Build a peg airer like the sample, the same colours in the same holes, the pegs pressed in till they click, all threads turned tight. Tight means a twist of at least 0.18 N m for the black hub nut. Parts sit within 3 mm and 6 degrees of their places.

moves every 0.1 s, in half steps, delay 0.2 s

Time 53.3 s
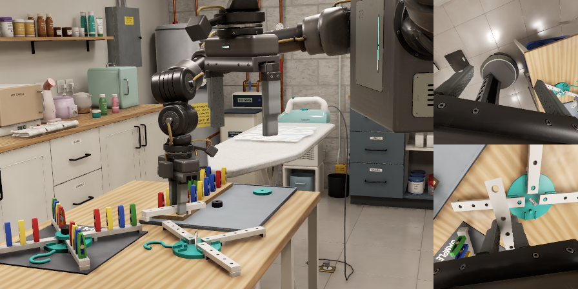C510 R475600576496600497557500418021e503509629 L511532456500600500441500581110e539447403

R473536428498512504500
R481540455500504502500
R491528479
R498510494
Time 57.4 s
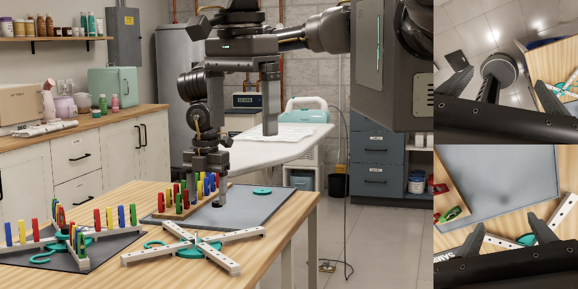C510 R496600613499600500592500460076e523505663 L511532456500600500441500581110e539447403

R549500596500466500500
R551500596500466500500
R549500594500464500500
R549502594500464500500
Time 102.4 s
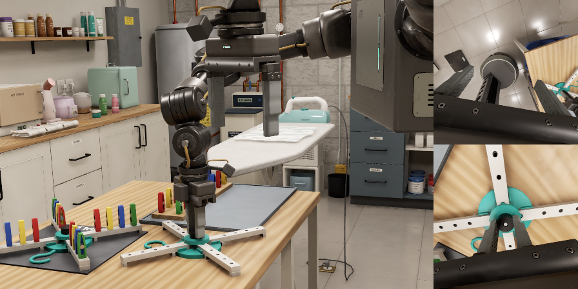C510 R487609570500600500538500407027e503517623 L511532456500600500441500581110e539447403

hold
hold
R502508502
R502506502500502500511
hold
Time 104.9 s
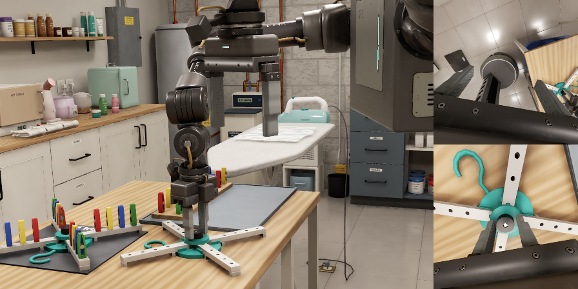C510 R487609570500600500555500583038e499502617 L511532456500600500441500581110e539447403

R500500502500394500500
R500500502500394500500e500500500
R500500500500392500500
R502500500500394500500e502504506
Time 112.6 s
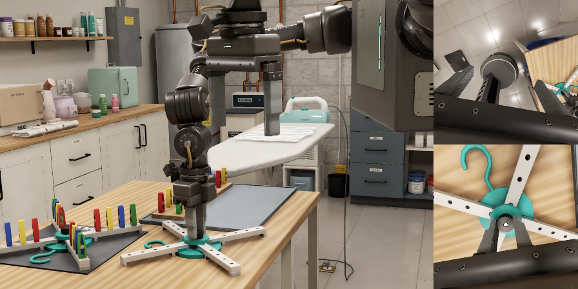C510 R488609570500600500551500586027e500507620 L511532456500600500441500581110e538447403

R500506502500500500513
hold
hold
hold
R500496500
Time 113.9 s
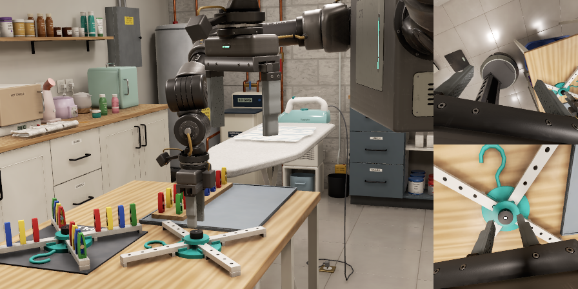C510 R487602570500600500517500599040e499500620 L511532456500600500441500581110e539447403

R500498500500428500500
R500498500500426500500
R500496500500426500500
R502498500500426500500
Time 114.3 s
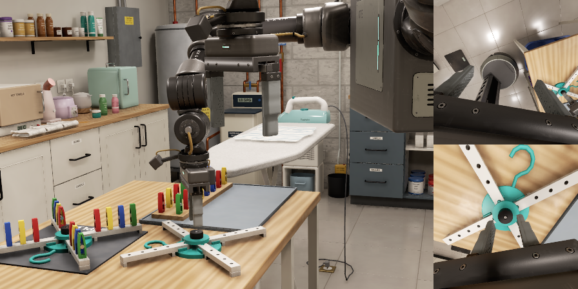C510 R487602570500600500464500593040e499496619 L511532456500600500441500581110e539447403

R500498500500426500500e498492496
R500498500500426500500e500500500
R500498500500428500500
R500498500500428500500
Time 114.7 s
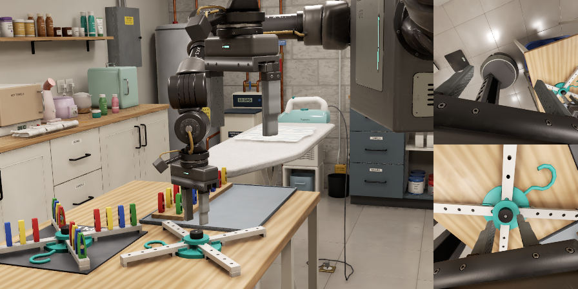C510 R487601570500600500420500561040e499494618 L511532456500600500441500581110e538447403

R500498498500428500500e500504502
R502502498500428500500
R502506500500430500500
R500504500500438500500e498502498
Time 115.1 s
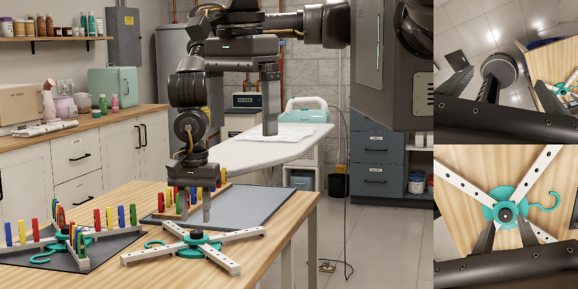C510 R488601570500600500401500511040e498494618 L511532456500600500441500581110e539448403

R500504500500462500500
R500502500500486500500
hold
hold
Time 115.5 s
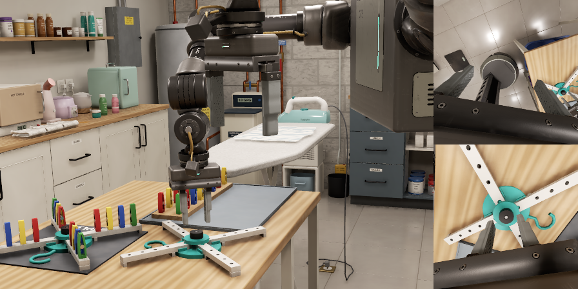C510 R488602570500600500403500475040e498494617 L511532456500600500441500581110e539447403

R500512502
R500526502
R500530502
R500526502
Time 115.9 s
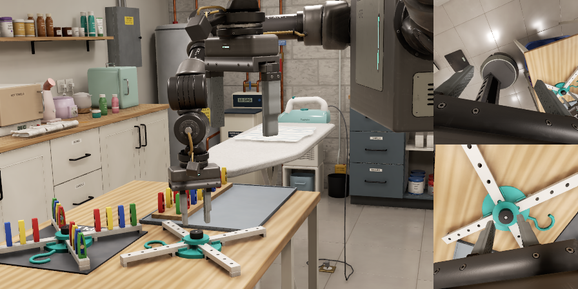C510 R488604570500600500403500475040e498496617 L511532456500600500441500581110e539447403

R500520500
R502514500
R502508500
R500502500500500502500
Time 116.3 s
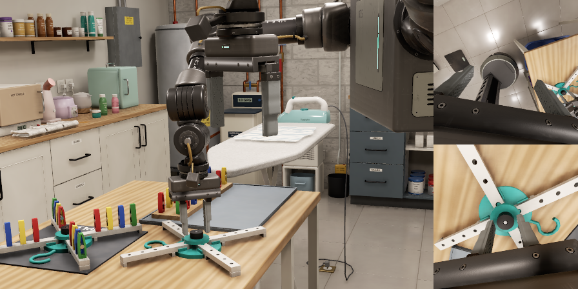C510 R488609570501600500403500475040e498500616 L511532456500600500441500581110e539447403

hold
R500498500500500500460
hold
R500500500
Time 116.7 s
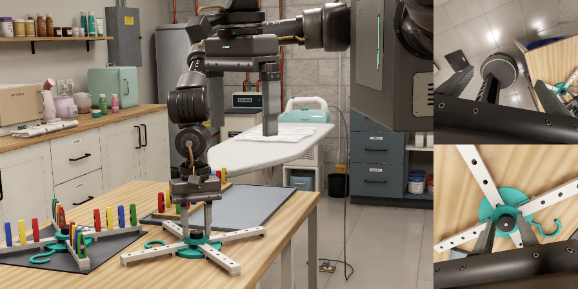C510 R488609570500600500403500475040e498500616 L511532456500600500441500581110e539447403

hold
hold
hold
hold
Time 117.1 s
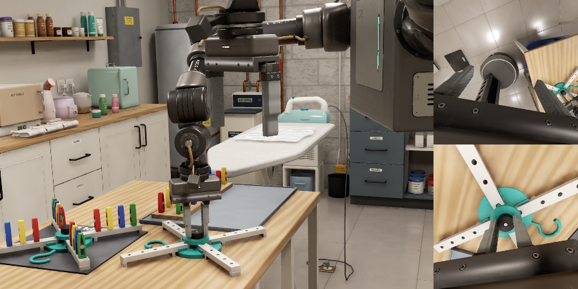C510 R488609570500600500403500475027e498500616 L511532456500600500441500581110e539447403

hold
R500508500
R500514500500506500500e504528506
R500516500500538500500e507544515
R500516502500568500500e507538515
R500516502500554500500
hold
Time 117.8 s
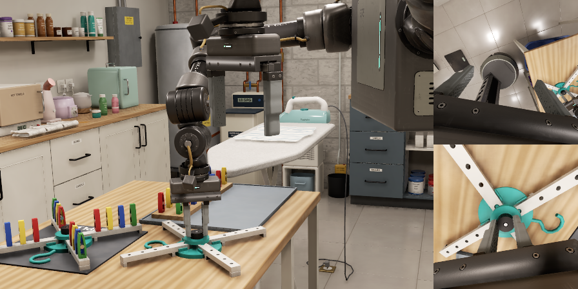C510 R488609570500600500400500500027e499504619 L511532456500600500441500581110e538447403

hold
hold
R500516502500522500500
R500516502500546500500
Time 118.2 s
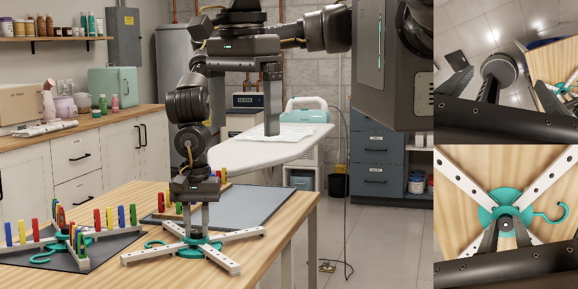C510 R488609570500600500400500509027e499505619 L511532456500600500441500581110e538447403

R500516502500554500500
R500516502500550500500
R500516502500532500500
hold
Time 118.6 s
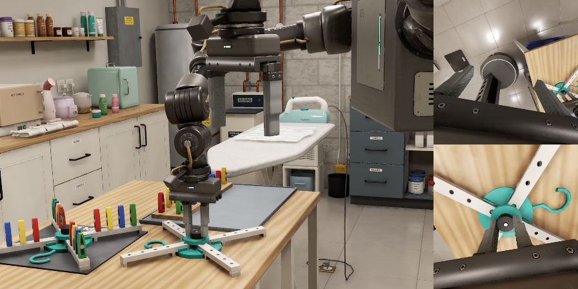C510 R488609570500600500409500542027e500507620 L511532456500600500441500581110e538447403

hold
R500516502500524500500
R500516502500546500500
R500516502500554500500
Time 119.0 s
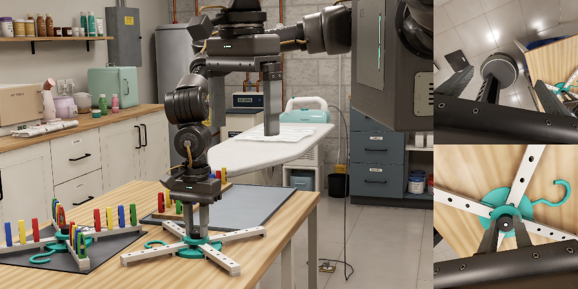C510 R488609570500600500415500552027e500508621 L511532456500600500441500581110e538447403

R500516502500552500500
R500516502500532500500
R500516502500512500500
R500516502500504500500
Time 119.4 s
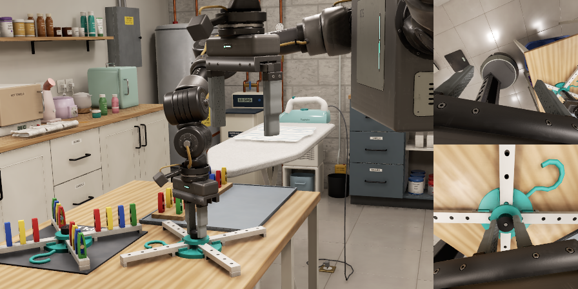C510 R488609570500600500435500576027e501510621 L511532456500600500441500581110e538447403

hold
R500516502500506500500
R500516502500528500500
R500516502500552500500
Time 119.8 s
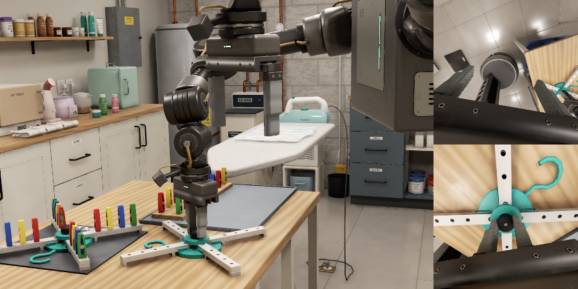C510 R488609570500600500438500578027e501511622 L511532456500600500441500581110e538447403

R500516502500562500500
R500516502500560500500
R500516502500540500500
R500516502500518500500
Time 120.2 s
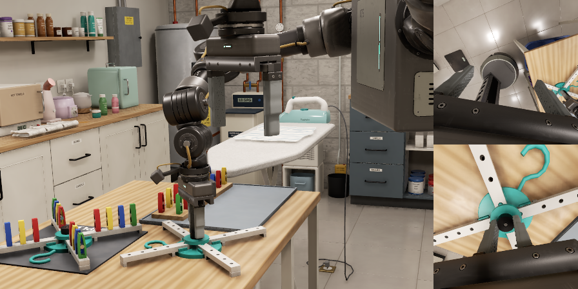C510 R488609570500600500472500596027e502514622 L511532456500600500441500581110e538447403

hold
hold
R500510502
R500506502500502500513
R500504502
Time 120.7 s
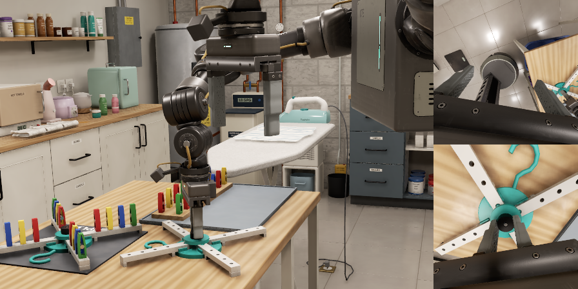C510 R488609570500600500479500598027e502514623 L511532456500600500441500581110e538447403

hold
hold
R500496500
R500472500
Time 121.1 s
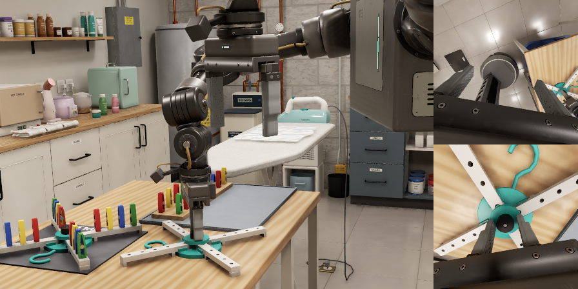C510 R488610570500600500480500598040e502514623 L511532456500600500441500581110e539447403

R500448504e495458512
R494440528500506500500e498438528
R488448555500514498490e505438542
R480462579500522498500e518456561
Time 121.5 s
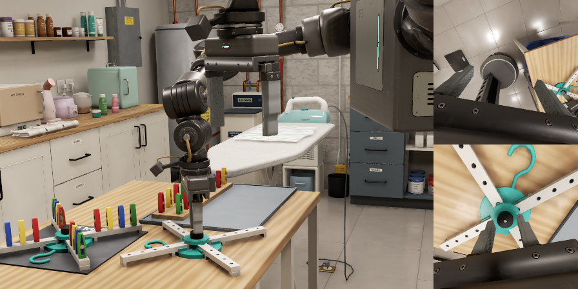C510 R487603571499600500480500598040e501507626 L511532456500600500441500581110e539447403

R477478593500528500500e529476574
R477492601500530500500e534488577
R477496601500530500500e535496571
R477498599500530500500e532496560
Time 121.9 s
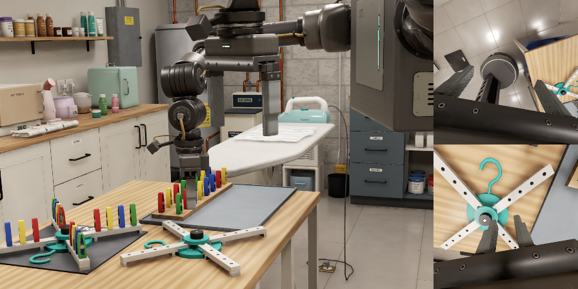C510 R483595588500600500498500600030e506500640 L511532456500600500441500581110e538447403

R477500599500530500500
R477502599500530500500
R477502597500530500500
R480504583500524500500
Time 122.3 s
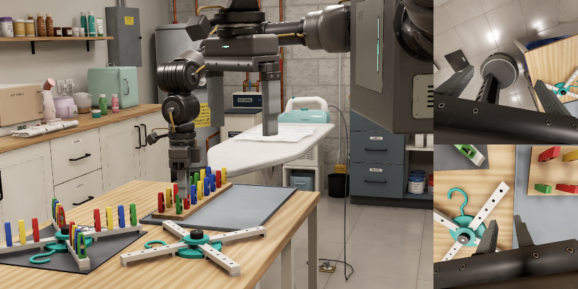C510 R478595610500600500520500598030e514499653 L511532456500600500441500581110e539448403

R483506565500518500500
R492504533502510500500
R497500510
R500500500
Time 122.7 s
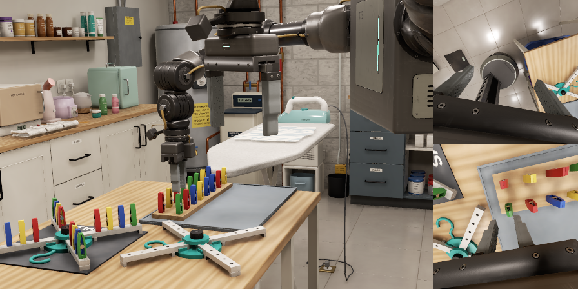C510 R474596626500600499536500593030e518500658 L511532457500600500441500581110e539448403

hold
R500502500
R500512500
R500522498
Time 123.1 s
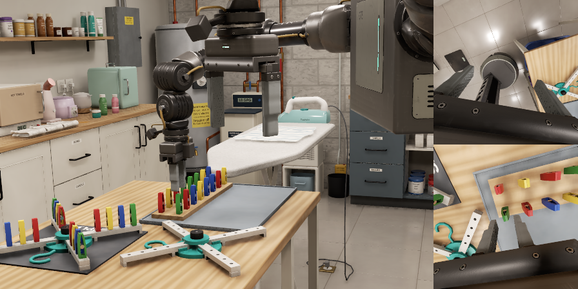C510 R474596626500600500536500593030e518500658 L511532456500600500441500581110e539448403

R500528498
R498530498
R500532500
R500530500
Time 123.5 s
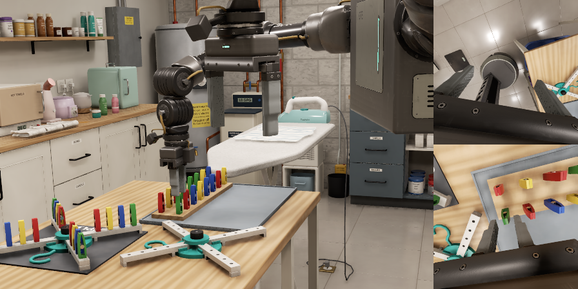C510 R474600626500600500536500593030e517502657 L511532456500600500441500581110e539448403

R500526500
R500520500
R500510500
hold
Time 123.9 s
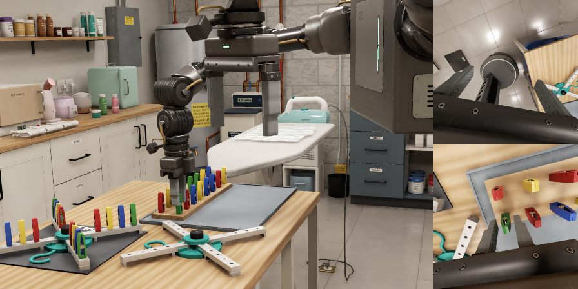C510 R474607626500600500536500593030e517507655 L511532456500600500441500581110e539448403

hold
R502500500500500500470
hold
hold
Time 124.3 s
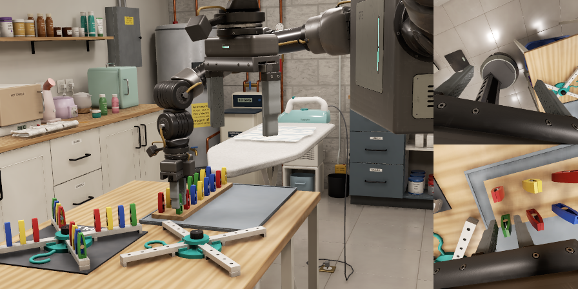C510 R474608626500600500536500593028e517507655 L511532456500600500441500581110e539448403

R500500500
hold
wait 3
R500476500e502480504
R502456494500502500500e502466506
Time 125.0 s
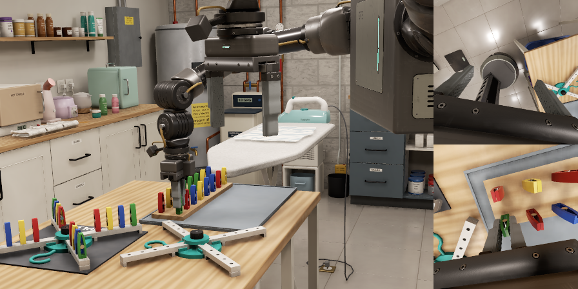C510 R474608626500600500536500593015e517507655 L511532456500600500441500581110e539448403

R513452465500508500500
R525462430500514500500
R533476408500518500500
R535486400500522500500
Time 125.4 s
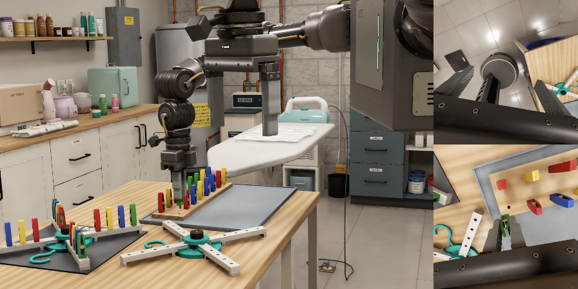C510 R476599618500600500541500591015e516502655 L511532457500600500441500581110e538447403

R536492394498524498500
R536496394498524498500e466504445
R538498394500524500500e461492433
R540498395500524500500e461490427
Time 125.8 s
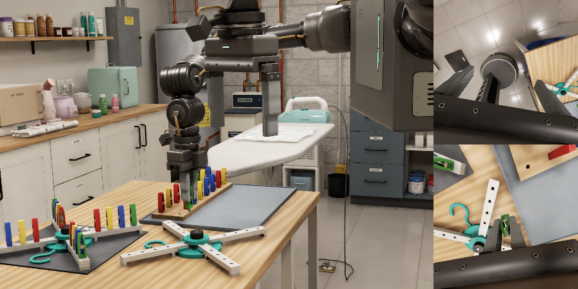C510 R484597597500600500556500583015e510503646 L511532456500600500441500581110e539447403

R538498396500524500500e464500419
R538500396500524500500e466498413
R536500394498524500500e469494405
R536500396498524498500
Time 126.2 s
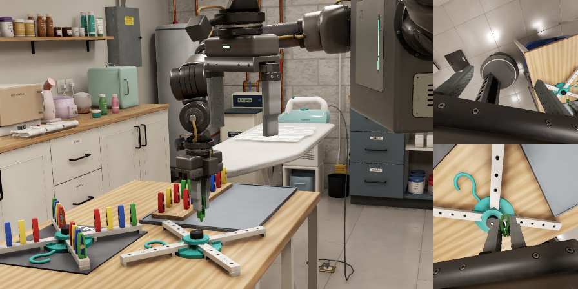C510 R492597574499600500570500572015e502502628 L511532456500600500441500581110e539447403

R538500394500524498500e479500400
R538502394500524500500e484496393
R538502396500524500500e492500395
R535504400500522500500e499512404
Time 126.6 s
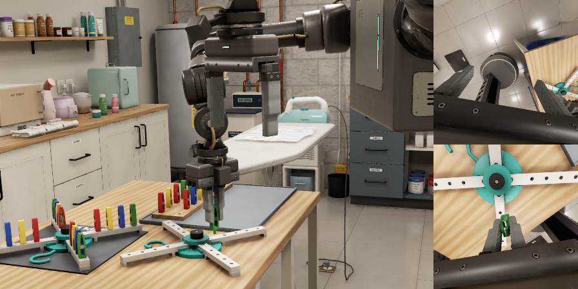C510 R500597552500600500581500558015e497502606 L511532456500600500441500581110e538447403

R528514422500518500500e504520422
R518522451500512500500e506524448
R508516477e504516476
Re501504492
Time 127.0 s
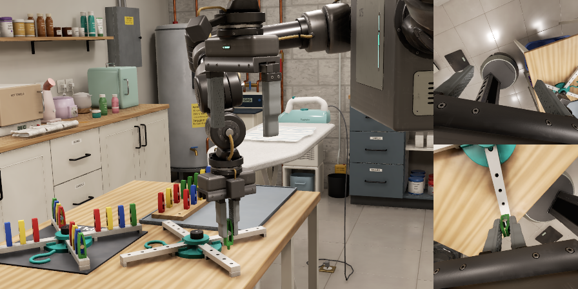C510 R506600535500600501588499547015e498505589 L511532456500600500441500581110e538447403

hold
hold
hold
hold
